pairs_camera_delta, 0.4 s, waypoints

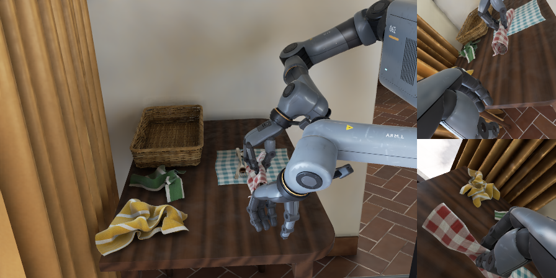R 138 80 1156, 3 92 40, -100 5 -4, 0, tips 17 34 124, 24 52 125, 6 50 126, -13 48 121. L 144 183 881, 4 92 40, 52 32 -79, 28, tips 17 -24 123, 25 -69 125, 6 -68 124, -15 -69 121. Base. Camera 648, -4 -92 -40

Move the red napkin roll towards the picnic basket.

R: position x=+7 y=-25 z=+49 rotation rx=+0.1 ry=+0.9 rz=-0.9 grip=-1 thumb thumb_x=+2 thumb_y=+16 thumb_z=-5 index index_x=-1 index_y=-9 index_z=-3 middle middle_x=+0 middle_y=-6 middle_z=-3 ring ring_x=+1 ring_y=+0 ring_z=+0 | L: position x=+0 y=+0 z=+0 grip=+1 thumb thumb_x=+0 thumb_y=+0 thumb_z=+0 index index_x=+0 index_y=+0 index_z=+0 middle middle_x=+0 middle_y=+0 middle_z=+0 ring ring_x=+0 ring_y=+0 ring_z=+0 | base forward=+0 left=+0 turn_left=+0.0
